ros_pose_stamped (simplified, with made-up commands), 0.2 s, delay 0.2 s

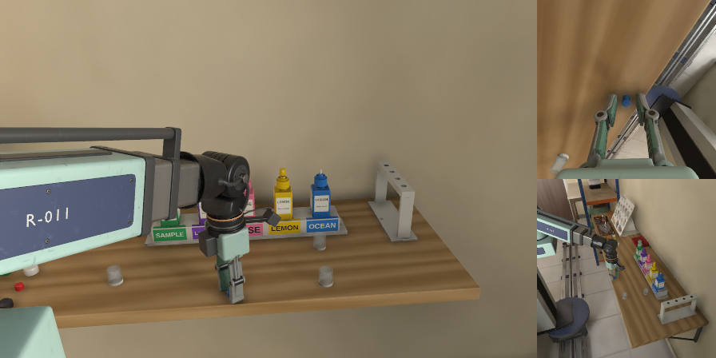R 477 -278 18, -1 0 -100, -88 -48 0, 31. Camera -198 -315 530, 91 -5 -40, -7 -100 -3
pose: {position: {x: 0.4772, y: -0.2778, z: 0.0176}, orientation: {x: 0.860, y: -0.510, z: -0.003, w: 0.001}}
gripper: {position: 0.0310}

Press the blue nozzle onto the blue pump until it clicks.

pose: {position: {x: 0.4772, y: -0.2777, z: 0.0176}, orientation: {x: 0.860, y: -0.510, z: 0.001, w: -0.001}}
gripper: {position: 0.0025}
